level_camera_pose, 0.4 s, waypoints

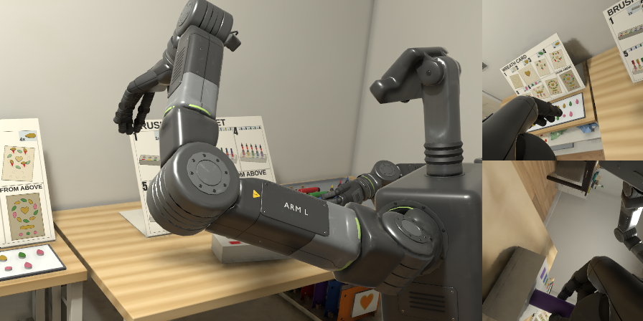R 207 458 1284, -92 38 10, -11 0 -99, 7, tips 15 32 124, 15 63 125, 7 45 63, -10 43 56, -22 42 51. L -133 211 976, 0 100 0, 81 0 -58, 96, tips 15 12 123, 21 -106 124, 4 -106 125, -13 -107 122, -28 -104 102. Base. Camera 543, 2 25 97, 100 -8 0
R552614571408538510489500401007t500500500i500500500m500500500r500500500l500500500 L467553494500600500581500442096t500500500i500500500m500500500r500500500l500500500 B500500500

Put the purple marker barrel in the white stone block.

R552617571408538510489500401000t500507498i501493498r500500499l501499501
